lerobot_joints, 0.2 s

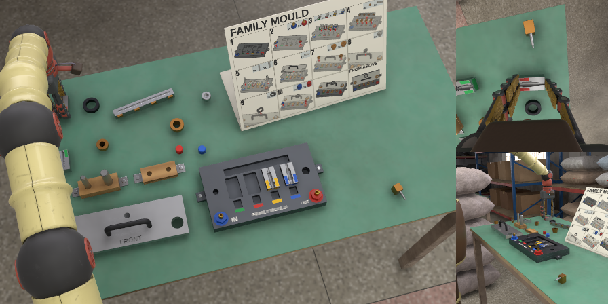R joints 16 59 18 51 0 51 -78, 780 -211 34, 0 0 -100, 89 -47 0, 55. Torso joints 284. Base. Camera -99 -149 1433, 33 -23 -91, -56 -83 1
{"j1.pos": 15.9, "j2.pos": 59.3, "j3.pos": 17.9, "j4.pos": 50.8, "j5.pos": 0.2, "j6.pos": 51.5, "j7.pos": -78.3, "grip.pos": 42, "t1.pos": 283.9, "forward.pos": 0.0, "left.pos": 0.0, "turn_left.pos": 0.0}

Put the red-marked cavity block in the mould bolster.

{"j1.pos": 16.2, "j2.pos": 56.2, "j3.pos": 18.3, "j4.pos": 52.9, "j5.pos": 0.2, "j6.pos": 52.0, "j7.pos": -78.6, "grip.pos": 35, "t1.pos": 283.9, "forward.pos": 0.0, "left.pos": 0.0, "turn_left.pos": 0.0}
